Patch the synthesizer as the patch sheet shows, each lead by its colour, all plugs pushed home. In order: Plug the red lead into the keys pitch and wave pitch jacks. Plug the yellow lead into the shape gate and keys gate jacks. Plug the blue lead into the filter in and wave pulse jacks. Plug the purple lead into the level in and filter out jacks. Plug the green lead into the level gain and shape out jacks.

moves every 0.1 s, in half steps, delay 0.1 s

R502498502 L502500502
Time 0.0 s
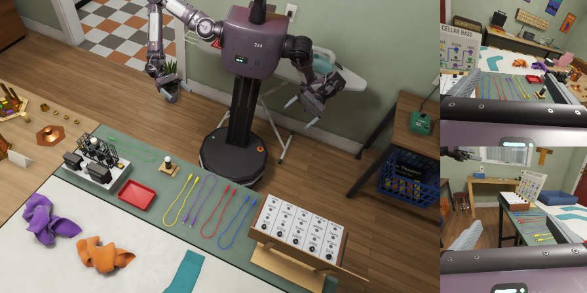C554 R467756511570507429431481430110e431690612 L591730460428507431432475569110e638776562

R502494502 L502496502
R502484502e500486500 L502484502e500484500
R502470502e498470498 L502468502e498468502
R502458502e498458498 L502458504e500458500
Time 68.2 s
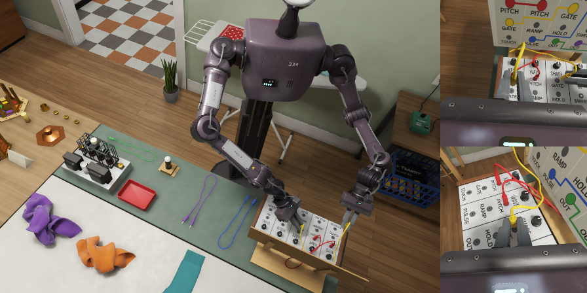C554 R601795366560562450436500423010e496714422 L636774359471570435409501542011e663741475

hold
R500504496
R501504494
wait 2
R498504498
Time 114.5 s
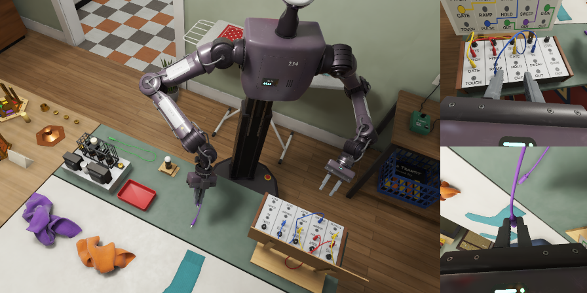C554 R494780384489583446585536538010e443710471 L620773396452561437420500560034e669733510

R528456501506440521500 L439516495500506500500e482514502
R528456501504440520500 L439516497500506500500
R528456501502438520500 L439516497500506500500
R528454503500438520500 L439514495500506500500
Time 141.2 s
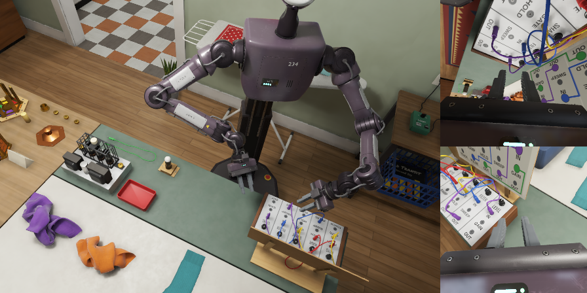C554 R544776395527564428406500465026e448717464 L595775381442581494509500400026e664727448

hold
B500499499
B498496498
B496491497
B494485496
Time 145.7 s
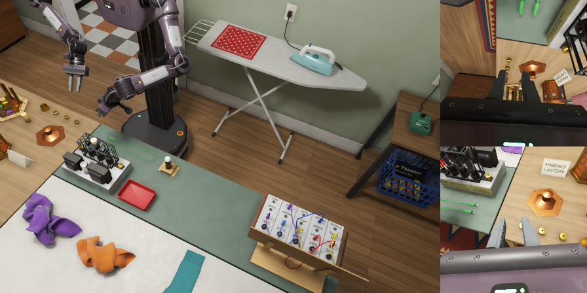C554 R332776526494563423400500508026e274717629 L372775492445581520466500406026e462727525

hold
hold
hold
hold
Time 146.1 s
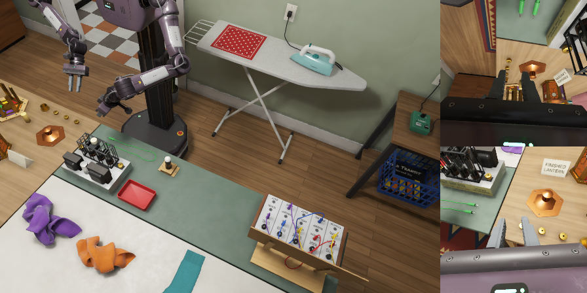C554 R331776527494563423400500508026e274717629 L372775493445581520466500406026e462727525

hold
L501518494e521496506
R498502496 L503534492e527490503
L507560489500502500500e528488501
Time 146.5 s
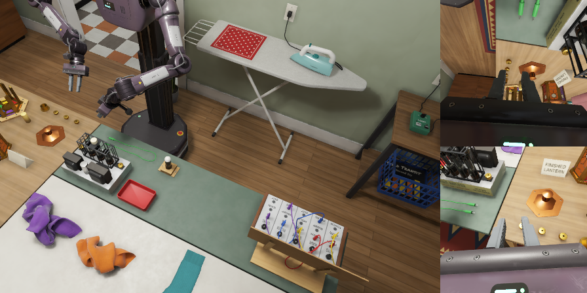C554 R331776527494563423400500508026e274717629 L373778492445581520466500406026e464726524

L512584485e521498506
L514596480
L512600483500502500500
L509590487
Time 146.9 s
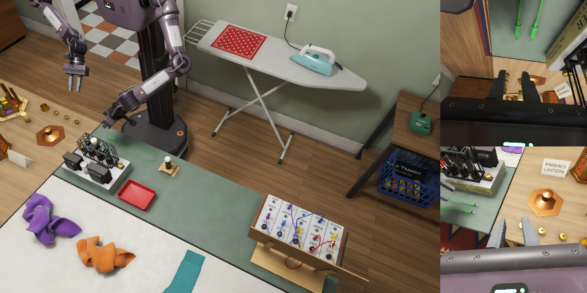C554 R331776527494563423400500508026e274717629 L376798489445581521465500406026e462727524

L505572491
L503548494500500500500
L500530496
L500516496
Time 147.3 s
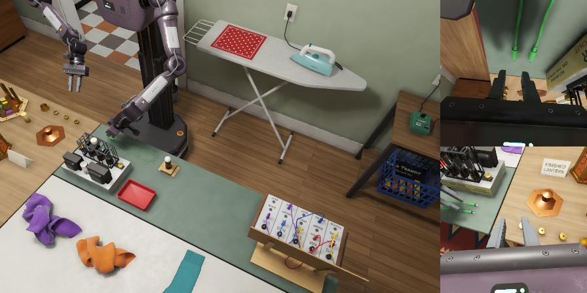C554 R331776527494563423400500508026e274717629 L377808489445581521464500407026e458729525

hold
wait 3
L497506494
hold
hold
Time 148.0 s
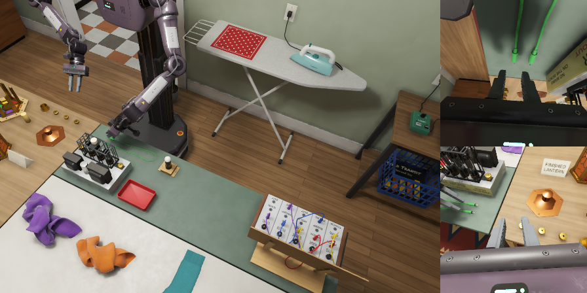C554 R331776527494563423400500508026e274717629 L377809489445581521464500407026e458729525

hold
L498516496503500506500
L496528496505498511500
L492538499508498517500
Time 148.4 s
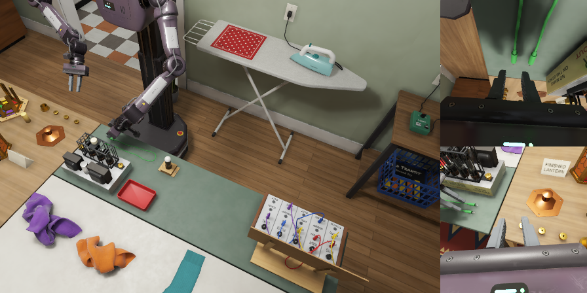C554 R331776527494563423400500508026e274717629 L376811489441578522465500406026e456730525

L490544499508500519500
L492540499506500513500
L495532494
L497526494500500502500
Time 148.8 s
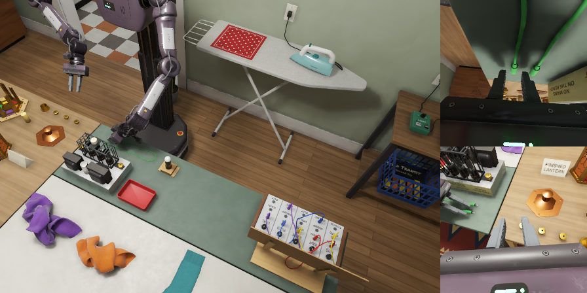C554 R331776527494563423400500508026e274717629 L375818489434571525465500406026e450731525

L498520496
hold
L497510494500500500474
hold
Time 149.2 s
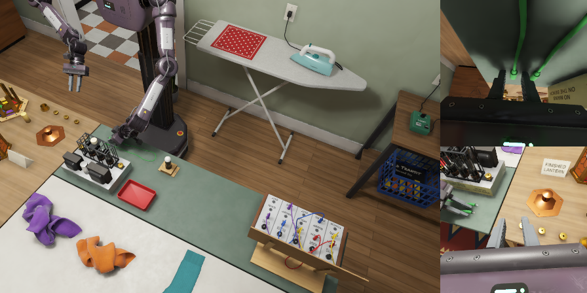C554 R331776527494563423400500508026e274717629 L375820489433570524465500406026e448731524

hold
hold
hold
L497510492
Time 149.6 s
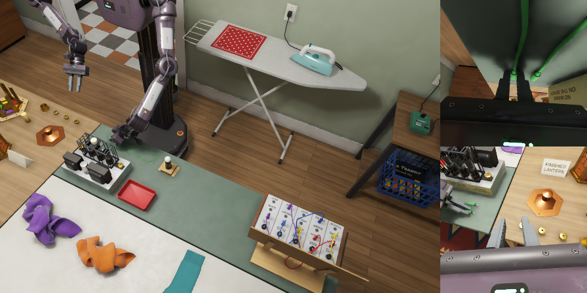C554 R331776527494563423400500508026e274717629 L375820489433570524465500406010e448731524

hold
hold
R507506487500498500503 L497502494
R512512483500496500500 L497492494
R508510485 L499474494
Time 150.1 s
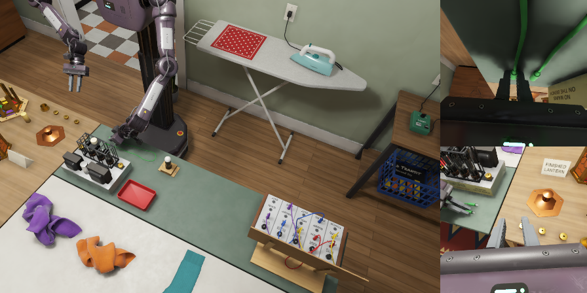C554 R332776525495563423400500507026e275718627 L375819489433571524465499406010e450731525

R503504492 L500456496
R503502494 L498438498494506503500
R505506493500498500500 L496428496489512505500
R509512487498496500500 L494422497481518510500
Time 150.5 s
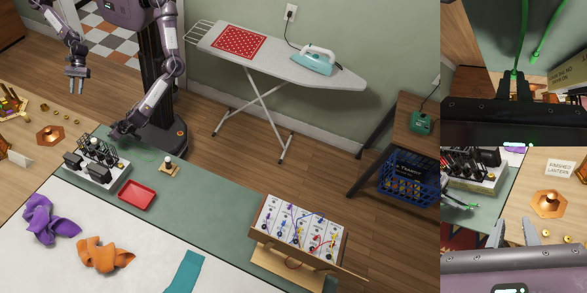C554 R334777524495563423400500506029e276719626 L375807489433571524463496407010e460730526

R514514478498494500503 L492418497471524513500
R517514476 L489418495464532516500
R518514478500496498500 L487418495458538519500
R518516478500494498500 L485416496454540521500
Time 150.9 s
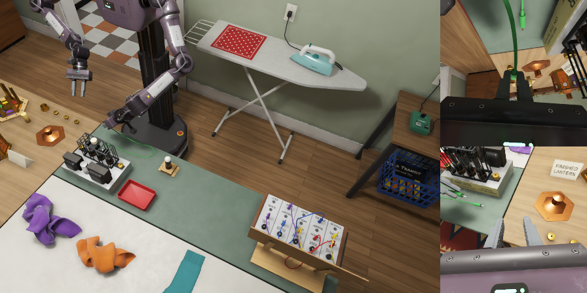C554 R338780521498563422400500503032e278723623 L374788489431569521446470421010e469725526

R519516476498494500500 L486418498454540519500
R521518475498494500500 L488418497452538517500
R521518474498492500503 L488418497452538517500
R521518474498494500500 L488418497452538517500
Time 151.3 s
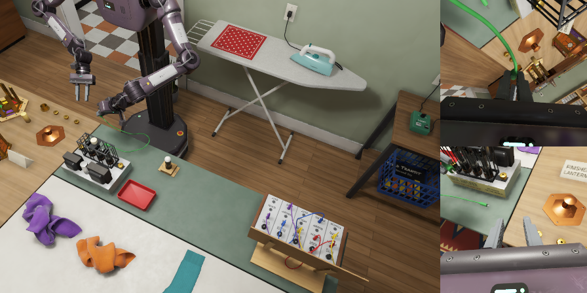C554 R343783516502562421400500498032e281726618 L371769489427567516434438457010e475719524

R523520475498494500500 L485418496452538517500
R523518475498494498500 L485416496450536518500
R521518475498494498500 L487418495449536516500
R521518475498494500500 L490418497449536514500
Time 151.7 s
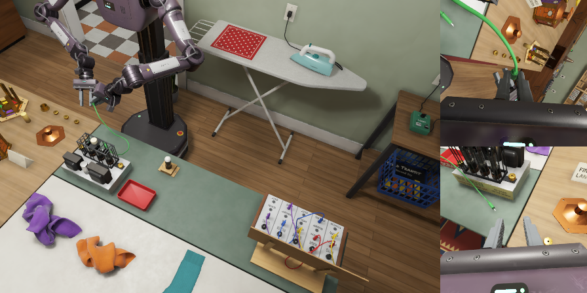C554 R348786511505560420400501494035e284729613 L369750489423563512437423504010e479713523

R521520475500492500500 L492416497447534514500
R521518475500492500500 L493416495447534514500
R519516476498494500500 L493416495447534512500
R518516478498496500500 L495416494447534512500
